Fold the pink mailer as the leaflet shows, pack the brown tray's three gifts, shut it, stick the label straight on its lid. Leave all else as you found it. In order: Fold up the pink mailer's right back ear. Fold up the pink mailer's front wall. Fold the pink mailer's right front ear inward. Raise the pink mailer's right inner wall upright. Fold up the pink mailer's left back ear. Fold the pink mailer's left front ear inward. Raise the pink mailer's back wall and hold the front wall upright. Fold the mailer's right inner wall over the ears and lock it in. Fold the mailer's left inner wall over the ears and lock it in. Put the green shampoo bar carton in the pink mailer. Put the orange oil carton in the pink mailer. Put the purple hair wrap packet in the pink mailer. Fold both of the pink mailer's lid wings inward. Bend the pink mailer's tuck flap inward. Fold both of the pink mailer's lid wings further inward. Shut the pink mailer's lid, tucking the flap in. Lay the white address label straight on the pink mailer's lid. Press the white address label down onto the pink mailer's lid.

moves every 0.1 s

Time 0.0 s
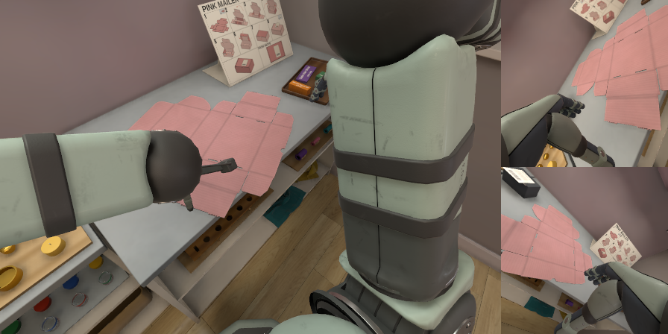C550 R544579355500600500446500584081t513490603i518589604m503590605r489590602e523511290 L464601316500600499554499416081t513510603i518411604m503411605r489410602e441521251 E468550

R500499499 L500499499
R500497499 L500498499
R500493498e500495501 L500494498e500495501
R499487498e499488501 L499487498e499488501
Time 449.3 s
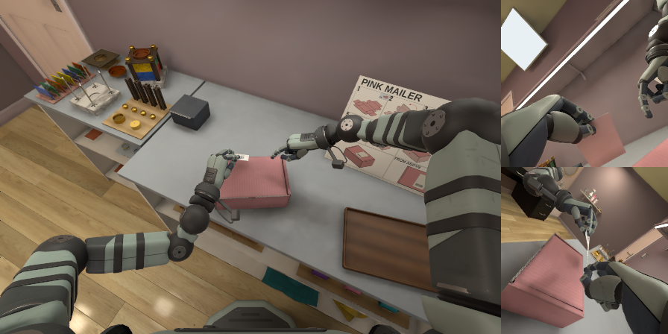C555 R530644357478597498406479526000t527566580i524592602m505534554r492531549e574560304 L490633348544546577505584447000t512465604i521458606m505456605r492463547e411621276 E500554

L525499496496492497500e534520503
L520499496497493498500e530517501
L514499497498495499500e522511501
L508498498e513505501
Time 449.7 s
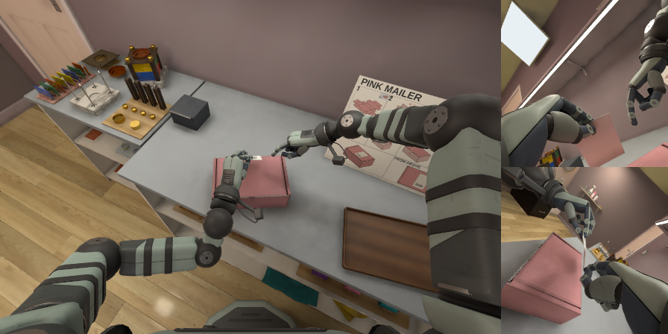C555 R531642358479598497406481527000t527566580i524592602m505534554r492531549e573558304 L499633347538548579512582444000t512465604i519458605m506456604r492463547e422628277 E500554

L503499499
hold
hold
R500499499
hold
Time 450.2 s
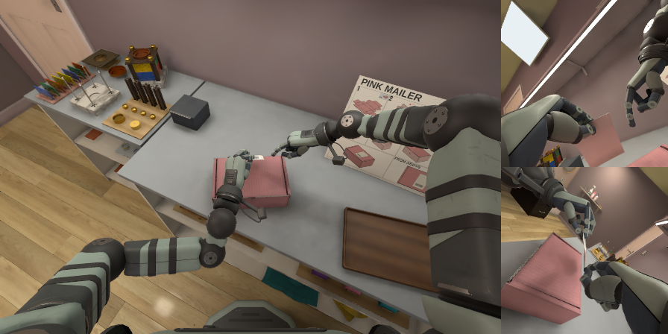C555 R531642358479598498406481527000t527566580i524592602m505534554r492531549e573558304 L500633347537549579513582444000t512465604i519458605m506456604r492463547e424629277 E500554

hold
Rt500494507i499500501m500499504r500500501
Rt498477520i497499502m500500520r500496510
Rt492448526i495498502m499522544r499506536
Rt488439519i495497502m499550546r498536552
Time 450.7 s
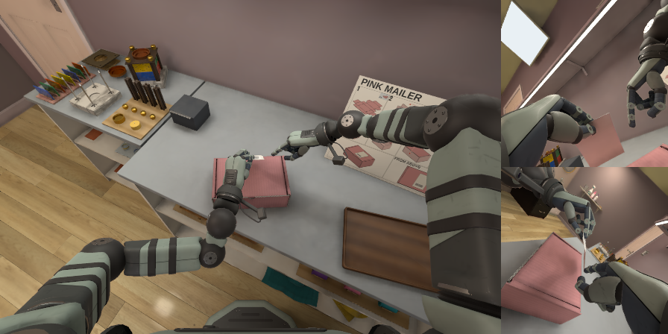C555 R531642358479598497406481527004t526546598i521592603m505534575r492527562e573558304 L500633347537549579513582444000t512465604i519458605m506456604r492463547e424629277 E500554

Rt488448507m499549531r497560541
Rt491466497m500534509r498554518
Rm500518500r500531501
Rr500512498
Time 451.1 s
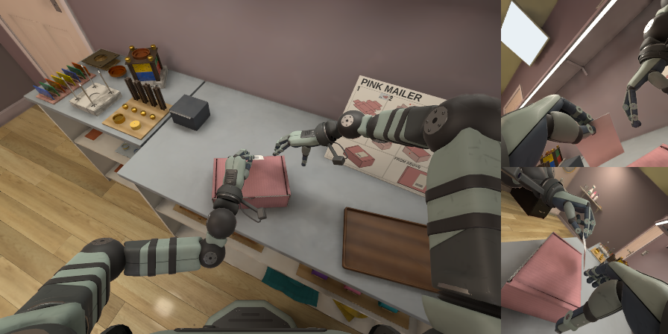C555 R531642358479598497406481527080t513493604i518588605m504584605r489586603e573558304 L500633347537549579513582444000t512465604i519458605m506456604r492463547e424629277 E500554

hold
hold
Rt500499500 Li498510496
hold
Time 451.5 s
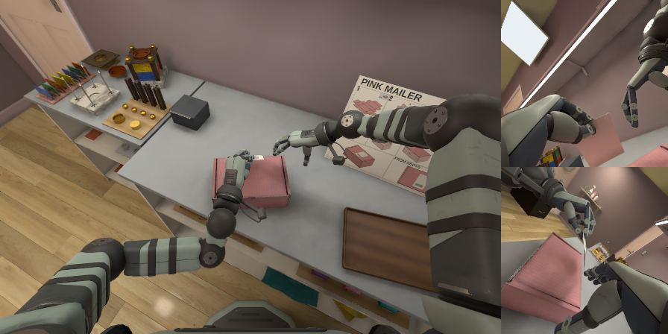C555 R531642358479598497406481527081t512490603i518588605m504589605r489590602e573558304 L500633347537549579513582444000t512465604i519458606m506456604r492463547e424629277 E500554

hold
hold
Rt500503501i500499500m500499500r500499500
Rt500508501i500496501m500496500r500496500 L500501499500500499500
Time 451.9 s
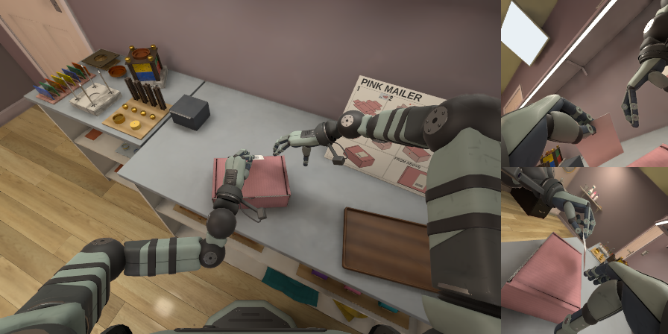C555 R531642358479598497406481527081t512491604i518586605m504589605r489590602e573558304 L500633348538549579513582444000t512465604i519457606m506456604r492463547e424629277 E500554

Rt500504501i500495500m500495500r500495500 L500504499
Rt500504500m500494500r500495500 L500507498500500499500
Rt500505500i500501499m500495500r500495500 L499509498500501498500
Ri500503498m500494500r500495500 L499509498
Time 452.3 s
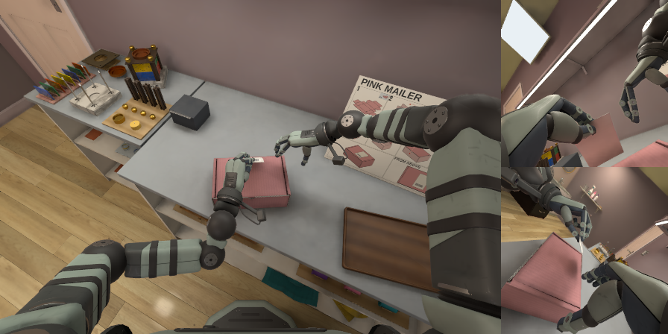C555 R531642358479598497406480527070t513498604i518579607m504582605r489583602e573558304 L500636347539548579514581443000t512465604i519457606m506456604r492463547e424629276 E500554

Rt500505500i500503498m500495500r500495500 L499510498500501499500
R498500499t500505500i500503498m500495500r500495500 L500510497500501498500
R497500500t500505500i500508498m500495500r500495500 L500510496
R495500500t500505500m500495500r500495500 L500510494
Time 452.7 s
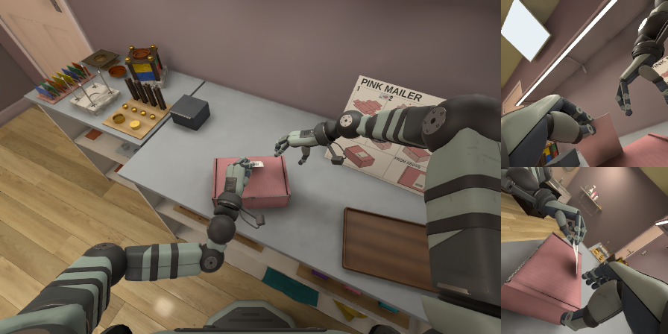C555 R530643358479598497406481527063t513504604i517582606m504576605r489577602e573559304 L500641346541547578515581443000t512465604i519457606m506456604r492463547e424631275 E500554

R494501501t500505500m500495500r500495500 L500511492
R493501501t500505500m500495500r500495500 L500511492
R493501501t500504500m500495500r500495500 L500511492
R493500501500500500500t500504500m500495500r500495500 L500512492
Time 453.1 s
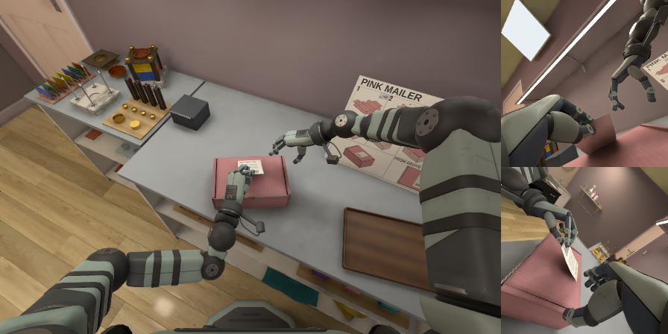C555 R527644359479598497406481527057t513509604i518587605m504570605r489571602e571560305 L500646343541547578515581443000t512465604i519457606m506456604r492463547e425632273 E500554

R493500501t500504500m500495500r500495500 L500513492e503509488
R494500501t500504500m500495500r500495500 L500513493e503510486
R496500500t500504500m500495500r500495500 L500513495e503508489
Rt500503500m500495500r500495500 L500510496e503505494
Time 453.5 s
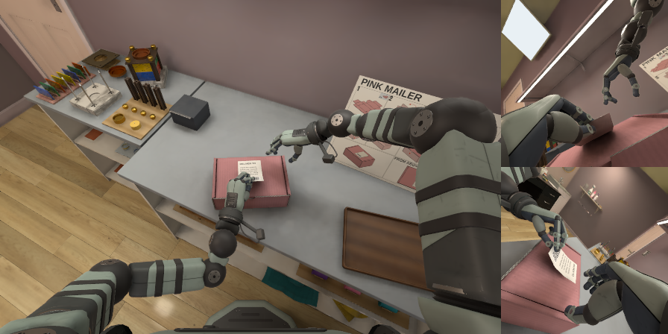C555 R525644360479598497406481527050t513513604i518587605m504564605r489565602e570561305 L500652341541547578515581443000t512465604i519457606m506456604r492463547e426636268 E500554

Rt500503500m500495500r500495500 L500507497e503503497
Rt500503500m500495500r500495500
Rt500503500m500495500r500495500
Rt500503500m500495500r500495500
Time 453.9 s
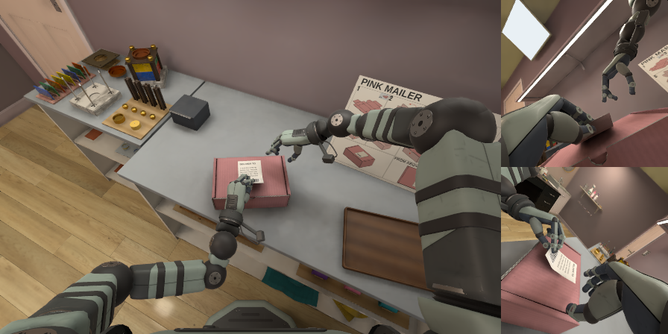C555 R525644360479598497406481527043t513516605i518587605m504558605r489559602e570561305 L500653341541547578515581443000t512465604i519457606m506456604r492463547e427637267 E500554

Rt500503500m500495500r500495500
Rt500503500m500495500r500495500
Rt500503500m500495500r500495500
Rt500503500m500495500r500495500
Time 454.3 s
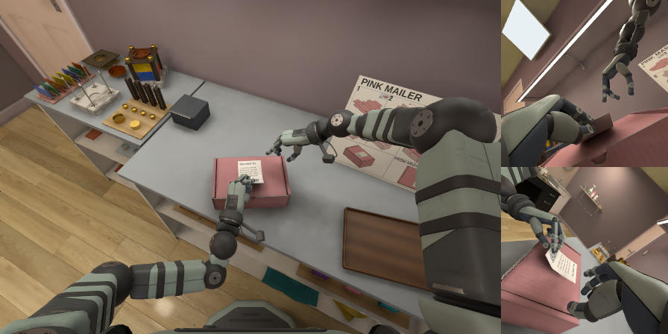C555 R525644360479598497406481527037t513520605i518587605m504552605r489553602e570561305 L500653341541547578515581443000t512465604i519457606m506456604r492463547e427637267 E500554

Rt500504500m500495500r500495500 L499499499
Rm500495500r500495500
Rt500504500m500495500r500495500
Rt500504500m500495500r500495500
